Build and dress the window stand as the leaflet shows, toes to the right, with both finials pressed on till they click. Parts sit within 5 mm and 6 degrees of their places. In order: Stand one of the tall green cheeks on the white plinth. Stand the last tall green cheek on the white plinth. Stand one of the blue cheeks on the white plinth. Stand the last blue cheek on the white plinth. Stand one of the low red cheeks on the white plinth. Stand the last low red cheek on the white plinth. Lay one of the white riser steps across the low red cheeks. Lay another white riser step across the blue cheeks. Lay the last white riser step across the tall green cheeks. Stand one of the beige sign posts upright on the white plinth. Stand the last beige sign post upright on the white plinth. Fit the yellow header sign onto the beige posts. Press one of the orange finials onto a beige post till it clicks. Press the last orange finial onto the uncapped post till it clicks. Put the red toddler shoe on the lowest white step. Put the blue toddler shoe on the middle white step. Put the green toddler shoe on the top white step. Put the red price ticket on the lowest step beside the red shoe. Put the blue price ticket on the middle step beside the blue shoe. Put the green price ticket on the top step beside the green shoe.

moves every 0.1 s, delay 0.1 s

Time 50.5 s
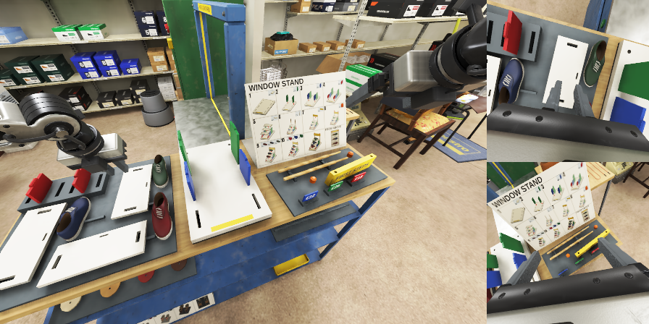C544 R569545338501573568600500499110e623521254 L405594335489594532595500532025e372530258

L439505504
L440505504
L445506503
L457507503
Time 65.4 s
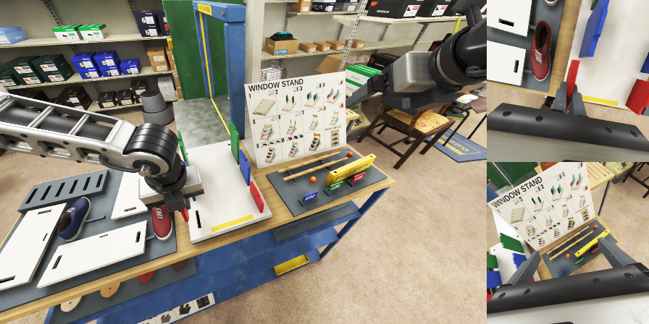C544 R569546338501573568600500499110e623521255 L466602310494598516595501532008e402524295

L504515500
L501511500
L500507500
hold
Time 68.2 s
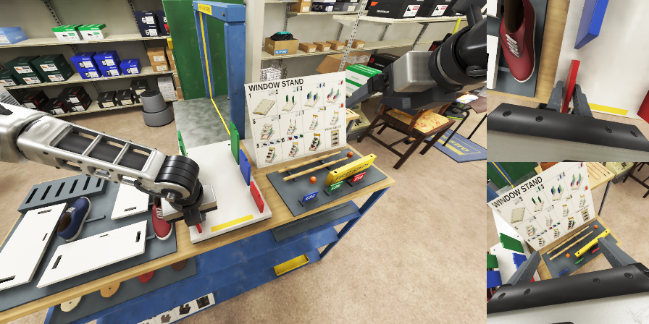C544 R569546338501573568600500499110e623521255 L467614309494598516595500532051e405530298

L501481497500500500540
L501476496500500500540
L498477496500500500513
L490484496
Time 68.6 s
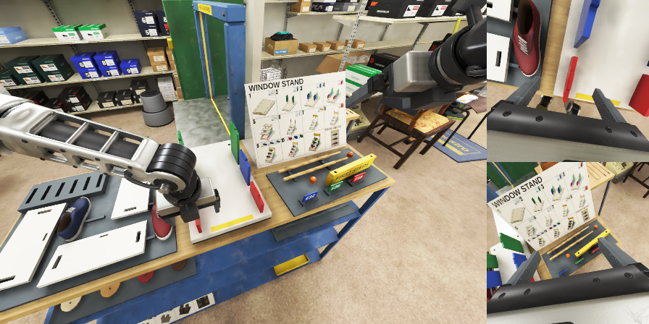C544 R569546338501573568600500499110e623521255 L467605308495598517595500532103e403525296

L476492495e477493482
L459497493501501500500e463497468
L447499491e451502453
L440500490501502500500e450508440
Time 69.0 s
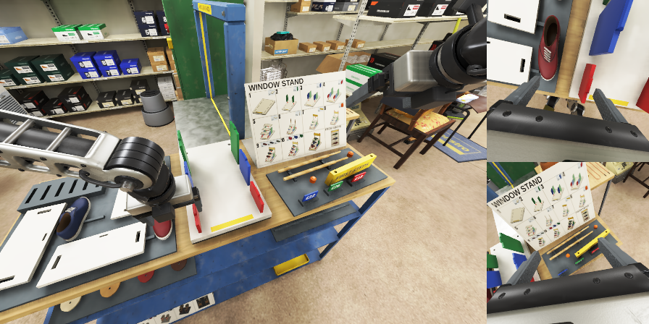C544 R569545338501573568600500499110e623521255 L451602305495598518595499531103e387524282

L438501490501502500500e453518428
L439502490502501501500e461525422
L439502490503500502500
L440502491505500503500
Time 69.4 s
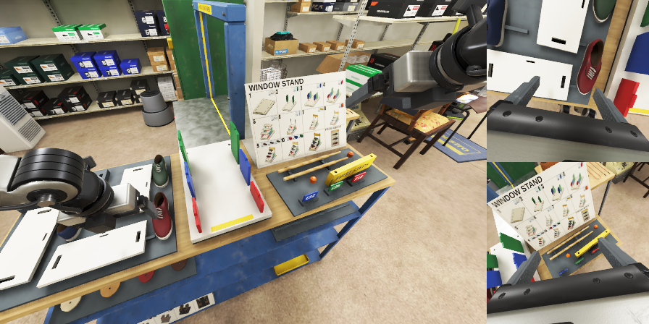C544 R569545338501573568600500499110e623521255 L424603301495598521596499529103e369534249

L441501491506500503500
L439500491507500503500
L436500490508500504500e514522429
L435500489508500504500e519519438
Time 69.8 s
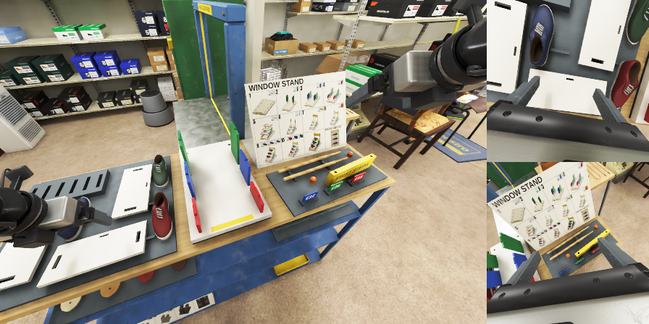C544 R569545338501573568600500499110e623521255 L397603297491595531596499529103e371543215

L436500490508500504500e520513450
L438500490508500504500e518506462
L444500491507500503500e514504474
L455501494506500503500e509503485
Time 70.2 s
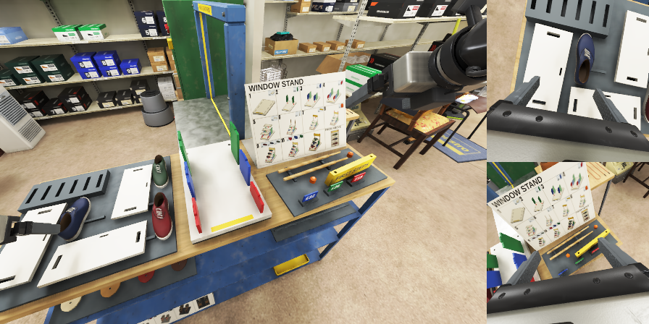C544 R569546338501573568600500499110e623521255 L370603293488590542596500529103e378547198

L469503498504500502500e505504492
L485505501502500501500e501502499
L495505503e499500501
hold
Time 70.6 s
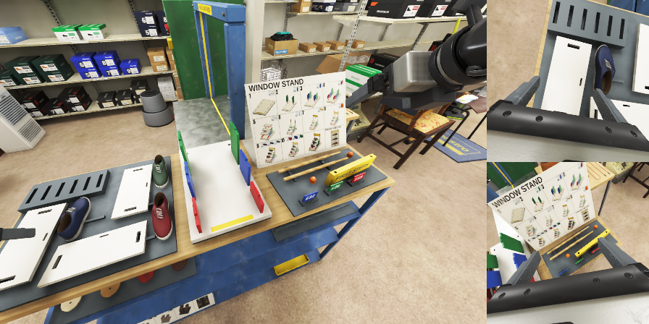C544 R569546338501573568600500499110e623521255 L362605293486588546596500528103e379548196

hold
hold
hold
L499510506
L497521512
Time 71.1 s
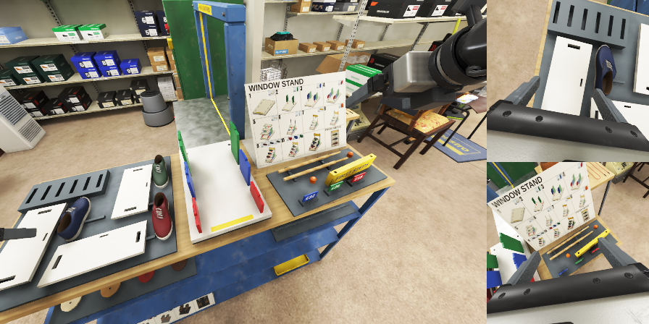C544 R569546338501573568600500499110e623521255 L361607294486588546596500528103e378548198

L495528515500500499500
L496528515e490501521
L497520511e493502517
L498511506e497503509
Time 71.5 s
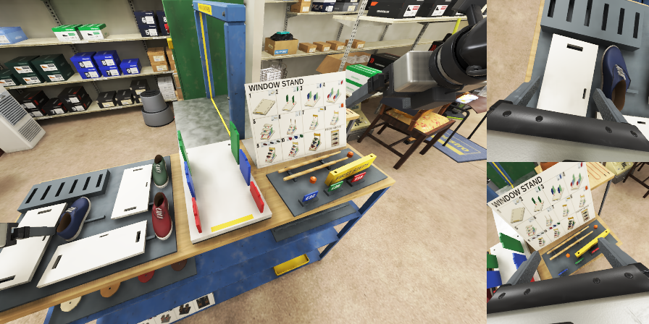C544 R569545338501573568600500499110e623521255 L360618300487588546596500528103e374548206

L499505503
L500502501
hold
hold
L500500500500500500460
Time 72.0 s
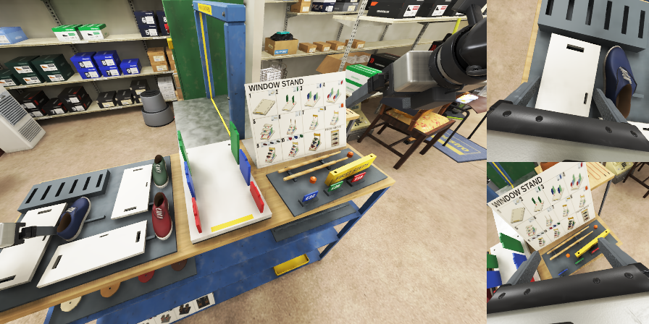C544 R569545338501573568600500499110e623521255 L360619301487588546596500528103e374549207

L500500500500500500460
L500500500500500500460
L500500500500500500490
L500500500500500500490
L500500500500500500490
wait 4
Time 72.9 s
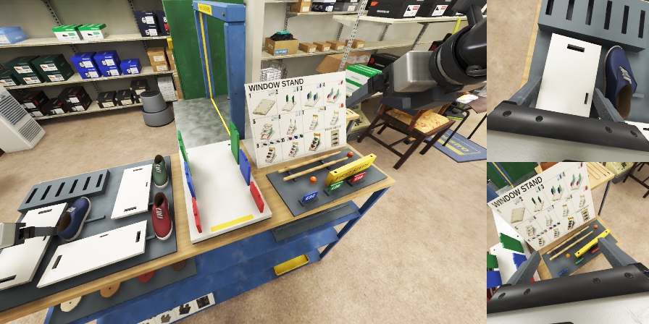C544 R569545338501573568600500499110e623521255 L360619301487588546596500529096e374549207

L500496500
L500491500
L501482500500501500500
L504473500499502500500
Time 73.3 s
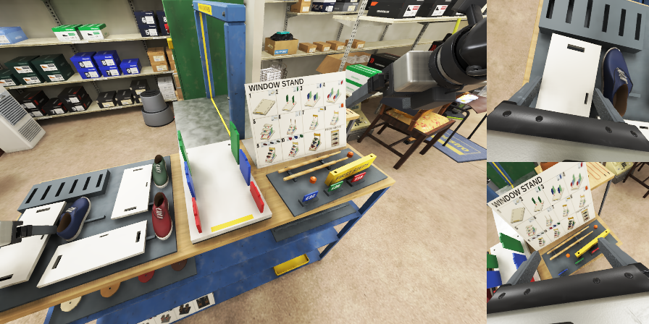C544 R569545338501573568600500499110e623521255 L360615301487588546596500528096e374548206

L513462502499507501500e502498494
L521454503499512502500e502499495
L528457503498515503500e500498499
L533466504498517503500e498497504
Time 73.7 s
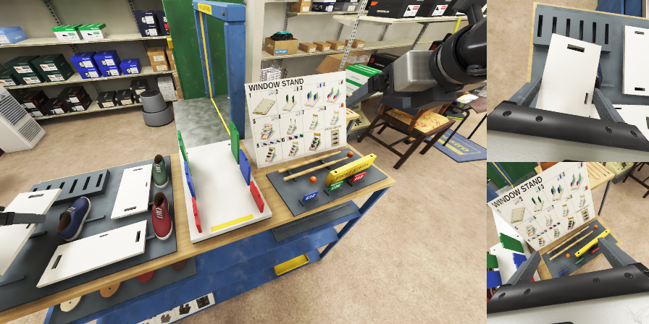C544 R569545338501573568600500499110e623521255 L368597301492589546599503512096e375547204

L543474506498520502500e496497509
L552481507497522502500e493494515
L557487508497523502500e491492521
L559492507497523501500e490491524
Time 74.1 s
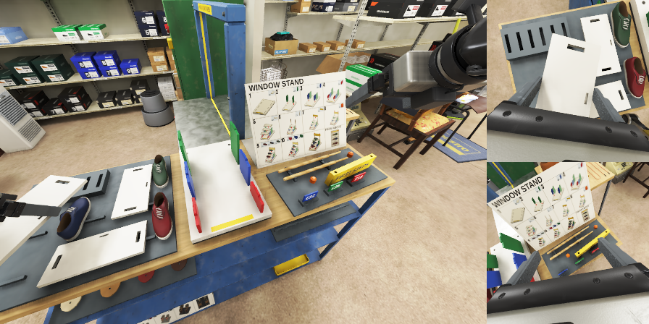C544 R569545338501573568600500499110e623521255 L390588304503590543598507480096e372545210

L560496507498523501500e490489529
L561498507499522501500e491489536
L561500507499522500500e492488541
L560501507499522500500
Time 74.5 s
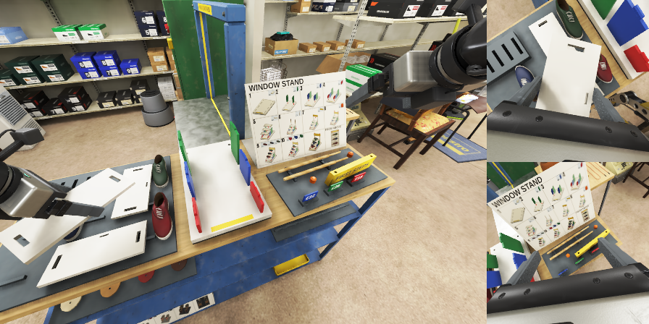C544 R569545338501573568600500499110e623521255 L417587307515591538585507448096e368539226

L561502507500522499500
L561503507501521499500
L561503508501521499500
L561503509502520498500e517483562
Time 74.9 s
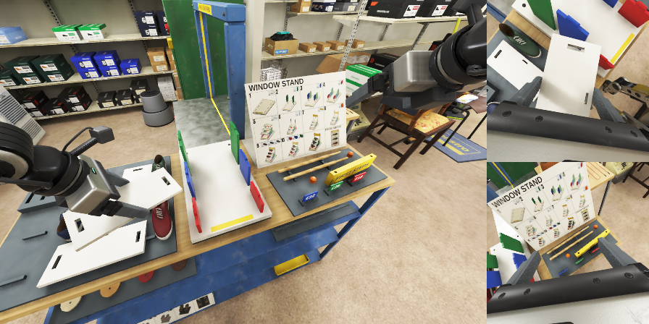C544 R569545338501573568600500499110e623521255 L444588310527591531563507423096e370532251

L561505509502519497500
L560506510502518497500
L559508511501516497500
L556510513500513496500
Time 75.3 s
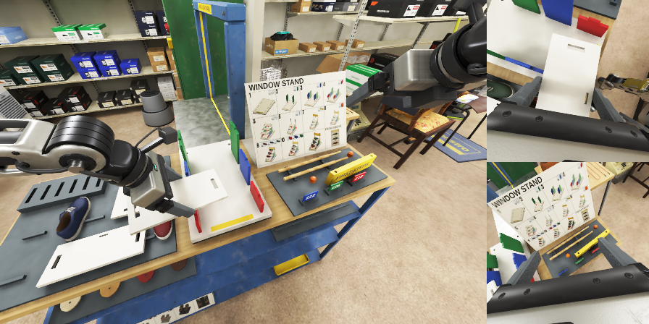C544 R569545338501573568600500499110e623521255 L470591313538590523540507409096e383528278

L549514513498508496500e536502542
L541516514497504496500
L530516512498502497500
L520514509498500498500
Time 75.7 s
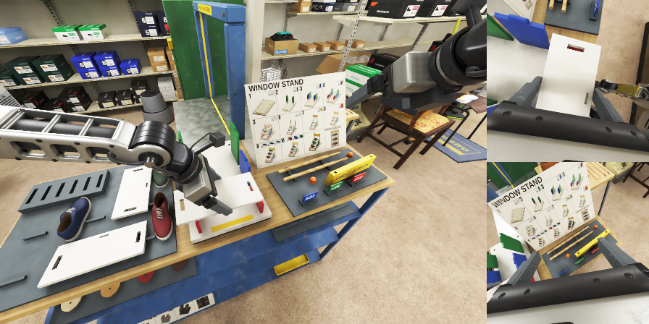C544 R569546338501573568600500499110e623521255 L489599318544589516532501405096e397531293

L509510506
L502508503
L500506501
L500503501
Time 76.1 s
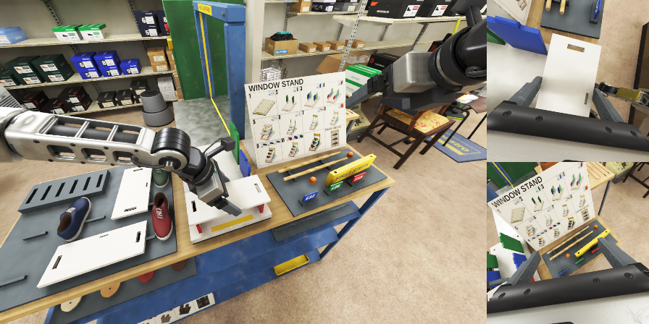C544 R569546338501573568600500499110e623521255 L491603319544588515533500405096e400533295

hold
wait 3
L499500500
L498500500500501500500
hold
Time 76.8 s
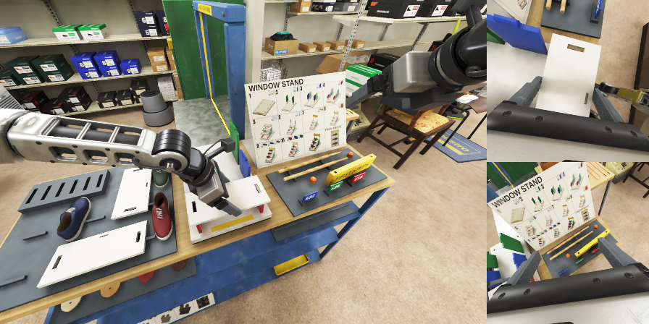C544 R569546338501573568600500499110e623521255 L491603319544588515532500405096e399534295

L499501501
L500503501
L500505500
L500506499
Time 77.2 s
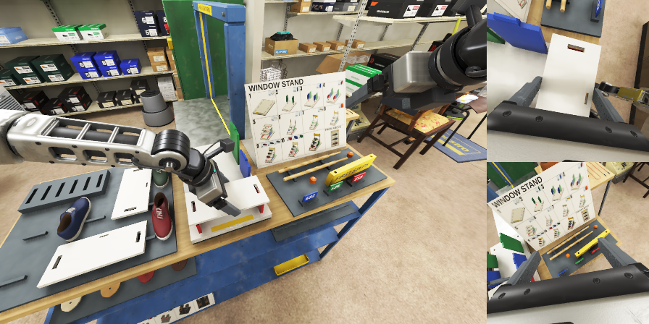C544 R569546338501573568600500499110e623521255 L491604320545588515532500405096e399534295

L500506499
L500504500
hold
L499502500
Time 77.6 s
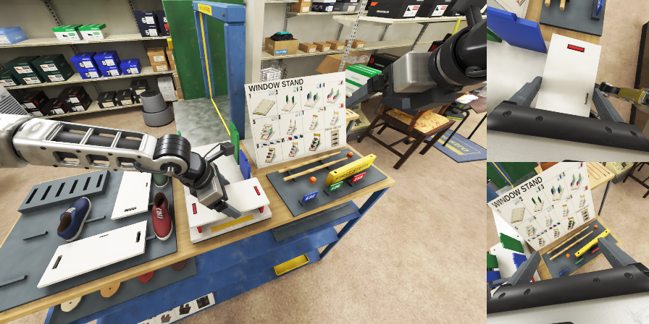C544 R569546338501573568600500499110e623521255 L491606320545588515532500405096e399535295

hold
hold
L500500500500500500500
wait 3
L500500500500500500510
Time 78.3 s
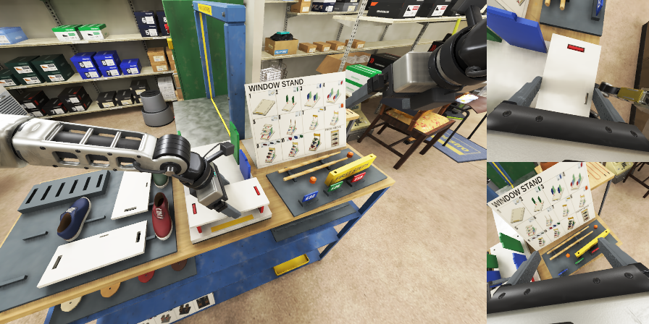C544 R569546338501573568600500499110e623521255 L491606320545588515532500405096e399535295

L500500500500500500509
hold
hold
L499498500
L495493499500500501500
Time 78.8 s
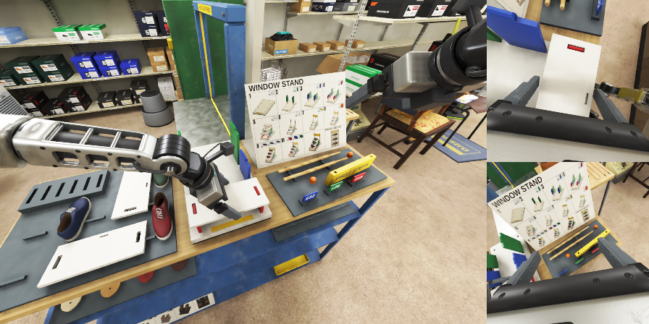C544 R569546338501573568600500499110e623521255 L491606320545588515532500405105e399535294

L490487498499499501500
L485482498498495502500
L477478497495490503503
L466472498492483504500
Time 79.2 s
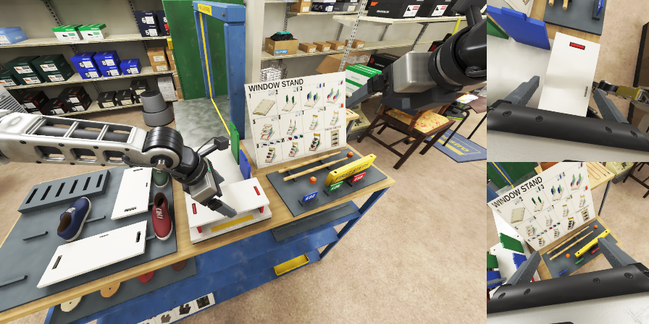C544 R569546338501573568600500499110e623521255 L485599319542589515537498407105e394531290

L457470499490477505500
L451474501489474506500e478484474
L448483503488472506500e480488474
L447494506488470506500e485494478
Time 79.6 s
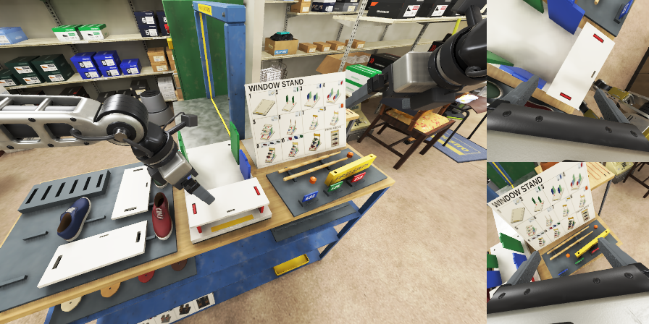C544 R569546338501573568600500499110e623521255 L466588319530594514567490427108e384525279

L447503509488469507500
L447510511488469507500
L447514512489469506500
L448518512490469506500
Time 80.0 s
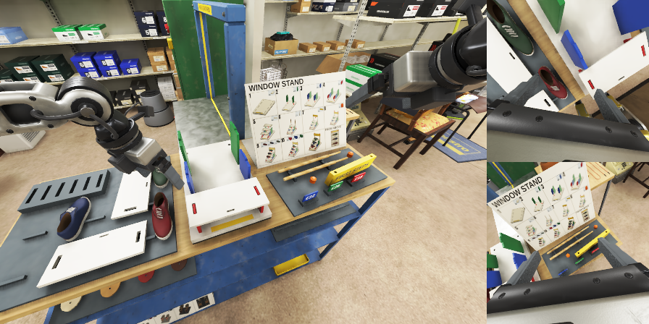C544 R569545338501573568600500499110e623521255 L443589323516598508594487467108e379526272

L449520512491470507500
L450521513493472507500
L455521511494475506500e501502502
L466518508495480505500
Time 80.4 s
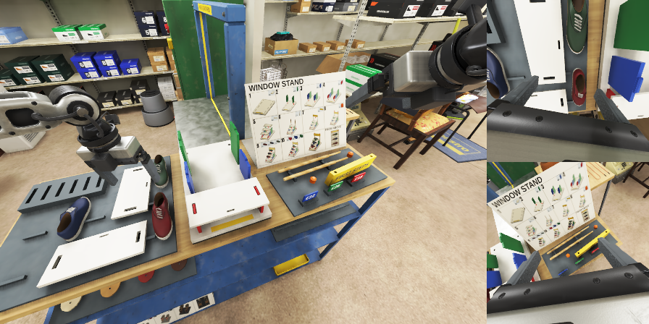C544 R569546338501573568600500499110e623521255 L421598329505600499599495512108e378528271

L478514506497487504500
L490511503499494502500
L498507501
L500504500
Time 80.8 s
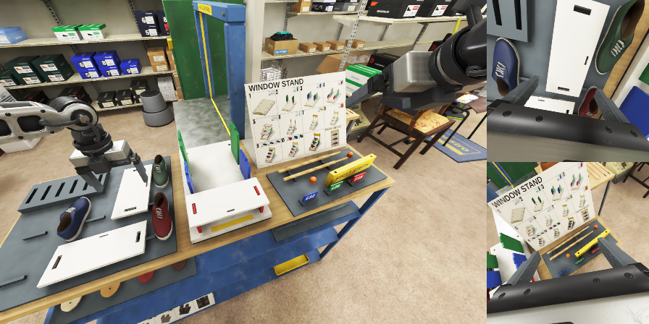C544 R569546338501573568600500499110e623521255 L413604331501600496596500529108e379529272

L500501500
hold
hold
L500511499
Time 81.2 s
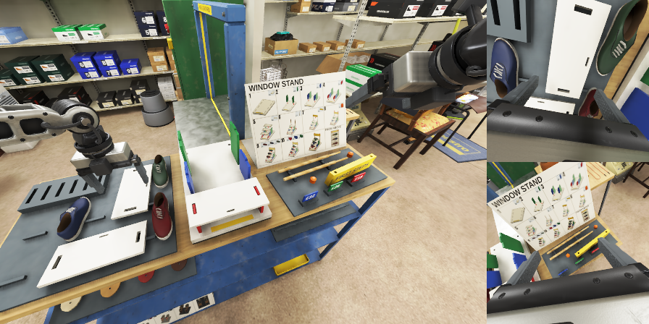C544 R569546338501573568600500499110e623521255 L412604331501600496596500529108e379529272

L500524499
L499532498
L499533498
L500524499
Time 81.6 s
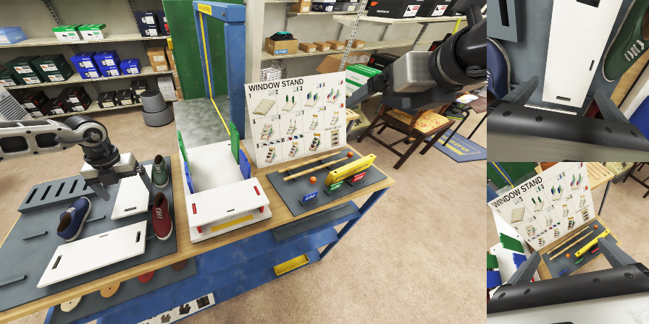C544 R569546338501573568600500499110e623521255 L412617330501600496596500529108e380533274

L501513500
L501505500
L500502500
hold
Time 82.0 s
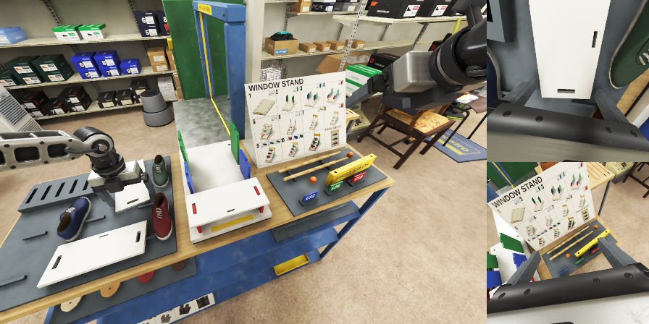C544 R569546338501573568600500499110e623521255 L412621330501600496596500529108e380535275

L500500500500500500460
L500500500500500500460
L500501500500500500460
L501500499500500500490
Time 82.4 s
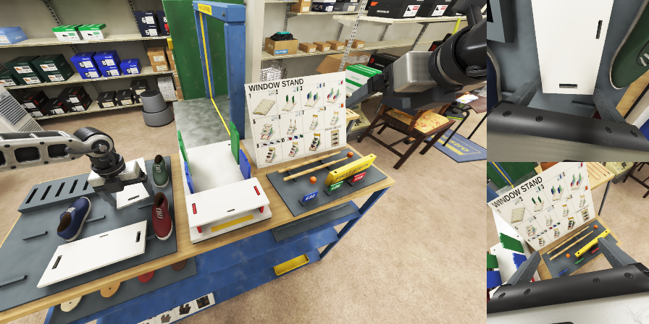C544 R569546338501573568600500499110e623521255 L412621330501600496596500529100e380535275

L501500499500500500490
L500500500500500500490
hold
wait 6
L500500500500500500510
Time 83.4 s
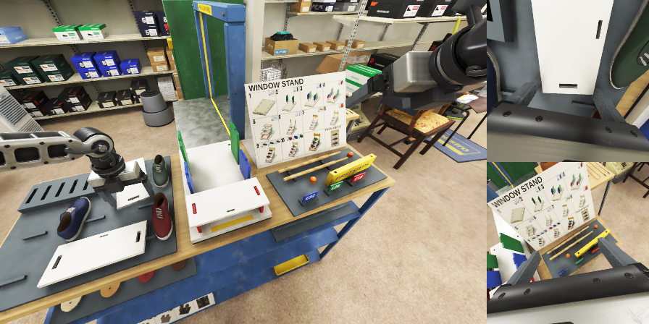C544 R569546338501573568600500499110e623521255 L412621330501600496596500529099e380535275

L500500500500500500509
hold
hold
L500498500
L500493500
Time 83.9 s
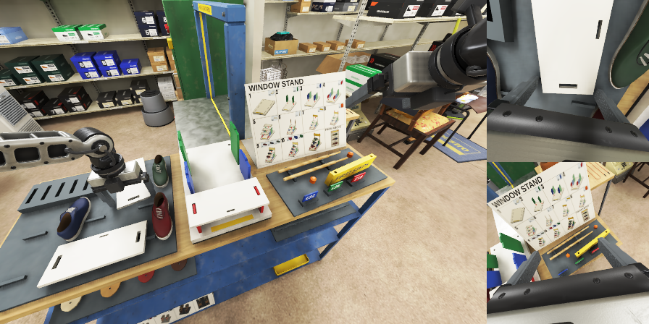C544 R569546338501573568600500499110e623521255 L412621330501600496596500529108e380535275

L499487503500499500500
L496482507500498500500
L490478517501495500500
L483476529502491501500
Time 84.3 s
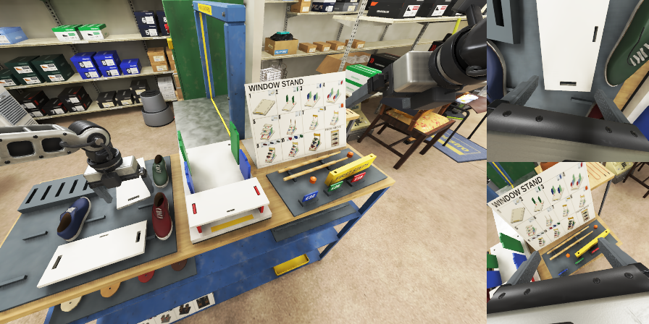C544 R569546338501573568600500499110e623521255 L411614332501600496595500532108e380533275

L479476539502490501500e512490516
L477479545502492501500
L480485542501494501500
L486493531501496500500
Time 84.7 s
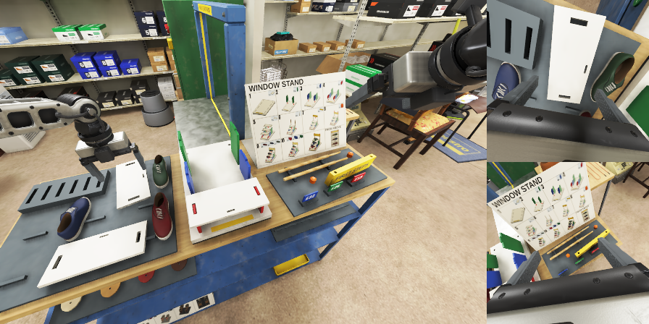C544 R569546338501573568600500499110e623521255 L402605350500600499590500544108e387530284

L491500519501498500500
L496505508
L499506502
L499504500
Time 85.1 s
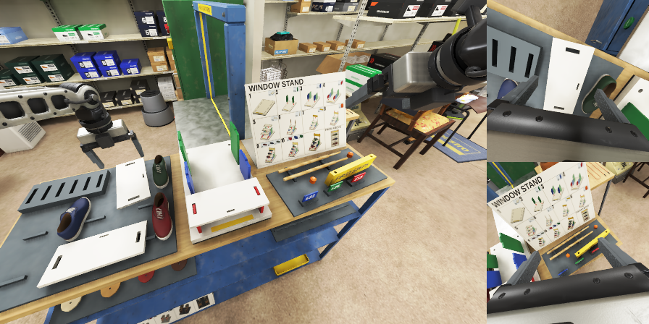C544 R569546338501573568600500499110e623521255 L399605357500600500589500546108e391532288

hold
hold
hold
L499512500
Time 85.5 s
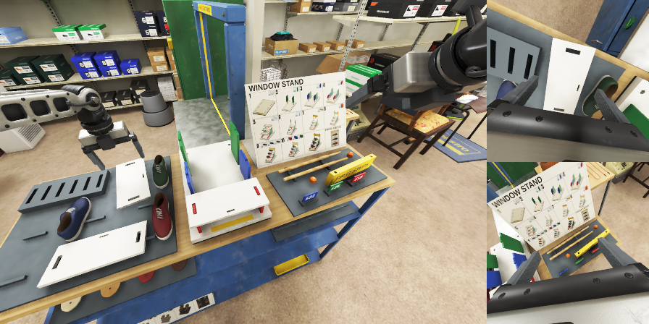C544 R569546338501573568600500499110e623521255 L399605357500600500589500546108e391532287

L499524500
L499533500
L499533500
L500525500
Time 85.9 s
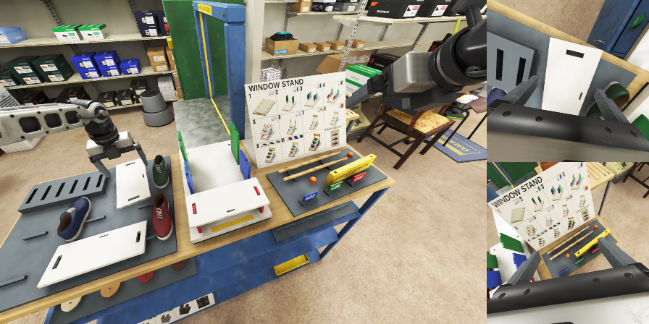C544 R569546338501573568600500499110e623521255 L398618357500600500589500546108e393538289

L500514500
L500506500
hold
hold
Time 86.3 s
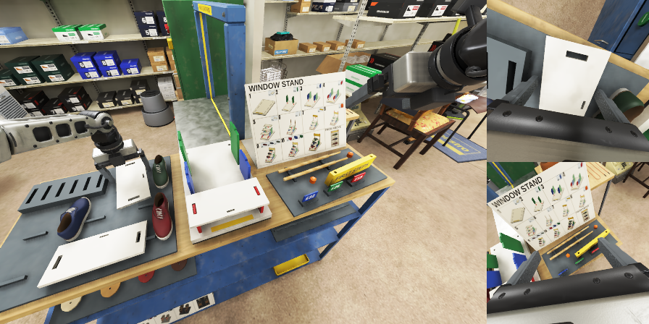C544 R569546338501573568600500499110e623521255 L398622357500600500589500546109e394540290

L500500501500500500460
L500501501500500500460
L500501500500500500460
L500501499500500500490
L500501499500500500490
L500501500500500500490
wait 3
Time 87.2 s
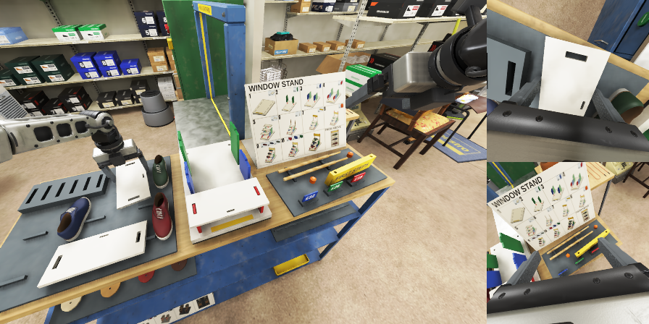C544 R569546338501573568600500499110e623521255 L398622357500600500589500546096e394541290

hold
L500497499
L501491499500501500500
L505481497500506500500
L511473494500512500500
L518462490500519500500
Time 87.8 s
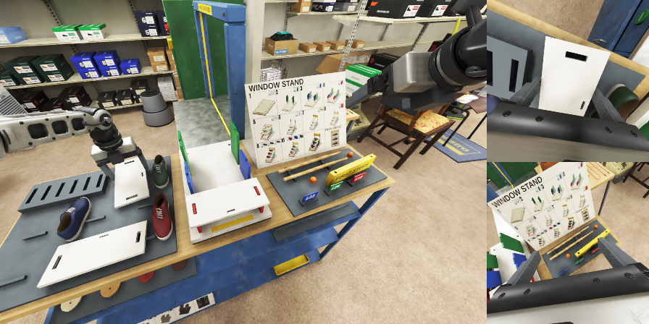C544 R569546338501573568600500499110e623521254 L400616356500600500591500540096e391536288

L523454486500525500500
L526450484500529500500
L529451484499530499500e494477490
L533455486499531500500
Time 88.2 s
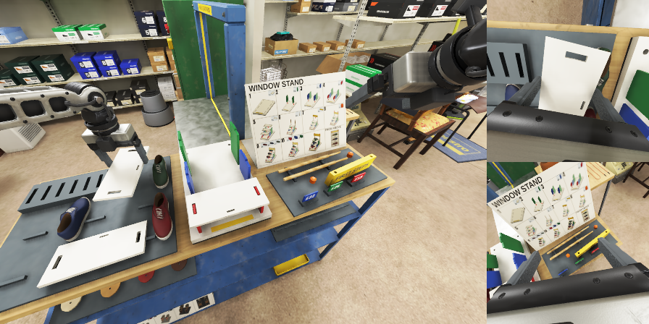C544 R569546338501573568600500499110e623521255 L410596350500600501600500502096e386526282

L538460486499532500500
L544468488499532500500
L549477490499532500500
L553487492500532500500
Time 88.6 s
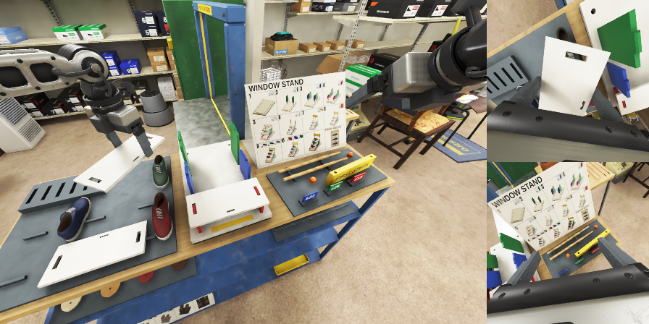C544 R569546338501573568600500499110e623521255 L428581344500600500589501455096e390520284

L556495494500531499500e523492520
L559502496499530500500
L560507498500528500500
L561510500500526499500
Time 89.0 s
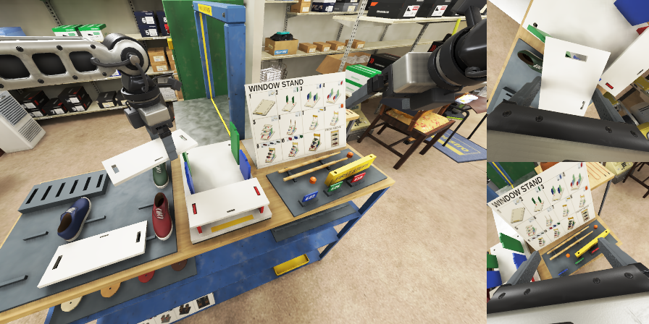C544 R569546338501573568600500499110e623521255 L453579341499600500559500419096e402519294

L559512502500522499500
L553513506500515500500
L545515509500508500500
L534516510
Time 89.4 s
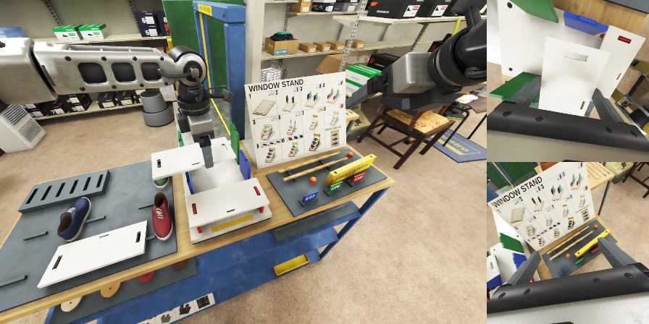C544 R569546338501573568600500499110e623521255 L477585343500600499533500406096e420522304

L524515509
L513512505501500500500
L504509501
L499505500
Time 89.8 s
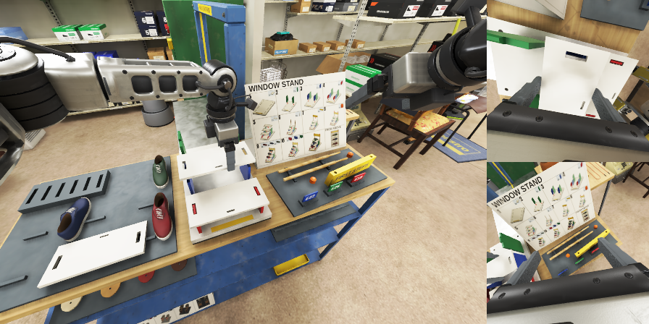C544 R569546338501573568600500499110e623521255 L486591345500600500532500405096e427526306

L499503500
hold
hold
hold
